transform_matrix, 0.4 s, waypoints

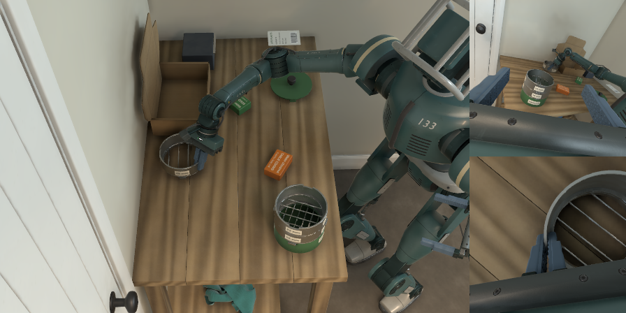R 609 -335 35, 37 15 -92, 36 -93 -1, 5. L 308 286 316, 56 -83 -7, -81 -56 13, 110. Base. Camera 1044 675 1515, -29 -53 -80, -86 52 -3
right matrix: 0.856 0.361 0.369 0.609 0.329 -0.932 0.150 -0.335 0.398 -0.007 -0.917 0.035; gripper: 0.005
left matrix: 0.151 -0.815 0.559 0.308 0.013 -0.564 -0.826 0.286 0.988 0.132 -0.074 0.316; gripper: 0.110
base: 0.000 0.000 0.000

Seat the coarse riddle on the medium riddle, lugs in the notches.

right matrix: 0.856 0.363 0.367 0.603 0.330 -0.932 0.151 -0.306 0.397 -0.008 -0.918 0.100; gripper: 0.000
